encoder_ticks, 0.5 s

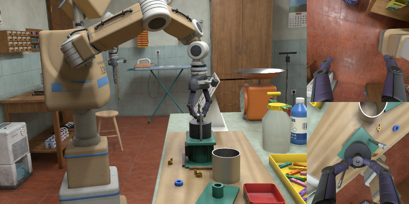R joints 118 27 -129 88 -66 25 -58, 446 -287 199, 0 0 -100, -90 -44 0, 21, tips 0 -19 145, 0 19 146. L joints -40 138 -81 78 49 42 -134, 166 714 231, 0 0 -100, 0 -100 0, 126, tips 0 75 146, 0 -74 147. Torso joints 539. Base. Camera 117 -1365 470, 14 97 -19, 99 -15 -5
3394,2355,584,3050,1302,2332,1387,21,0,-19,145,0,19,146,1593,3613,1131,2940,2607,2526,525,126,0,75,146,0,-74,147,539,0,0,2048

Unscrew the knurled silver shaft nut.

3366,2370,641,3034,1250,2311,1415,28,0,-23,146,0,22,146,1594,3615,1130,2942,2607,2526,525,126,0,75,146,0,-74,147,539,0,0,2048
